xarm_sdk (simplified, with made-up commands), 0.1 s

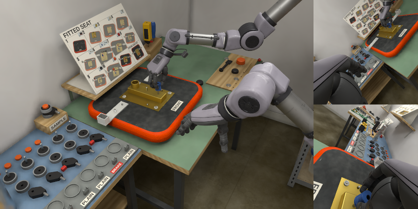R 631 -201 138, 3 2 -100, 70 71 3, 19, tips 15 28 124, 22 61 125, 5 63 125, -12 43 56, -28 40 51. L 475 325 325, 6 7 -100, -74 67 0, 96, tips 15 12 123, 26 -105 124, 5 -106 125, -16 -106 122, -40 -102 103. Base. Camera 567 899 893, 5 -78 -62, -100 -5 -3
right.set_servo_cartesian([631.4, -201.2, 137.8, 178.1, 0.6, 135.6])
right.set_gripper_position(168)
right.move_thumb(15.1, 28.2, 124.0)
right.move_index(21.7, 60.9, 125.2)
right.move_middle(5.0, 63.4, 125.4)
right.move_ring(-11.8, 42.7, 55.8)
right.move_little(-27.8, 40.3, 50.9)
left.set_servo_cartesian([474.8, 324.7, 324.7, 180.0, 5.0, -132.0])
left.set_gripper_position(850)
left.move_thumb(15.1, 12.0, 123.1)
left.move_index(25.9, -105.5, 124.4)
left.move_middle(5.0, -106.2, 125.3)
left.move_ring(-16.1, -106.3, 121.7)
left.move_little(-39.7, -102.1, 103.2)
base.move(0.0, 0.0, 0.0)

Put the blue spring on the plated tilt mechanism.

right.set_servo_cartesian([630.9, -201.2, 118.5, 178.1, 0.7, 135.6])
right.set_gripper_position(35)
right.move_thumb(16.8, 44.4, 119.9)
right.move_index(20.9, 53.7, 122.9)
right.move_middle(5.0, 53.6, 121.4)
right.move_ring(-11.6, 42.8, 55.7)
right.move_little(-27.4, 39.6, 51.5)
left.move_thumb(15.0, 11.9, 123.1)
left.move_index(25.9, -105.4, 124.4)
left.move_little(-39.7, -102.0, 103.2)
base.move(0.1, -0.1, 0.0)
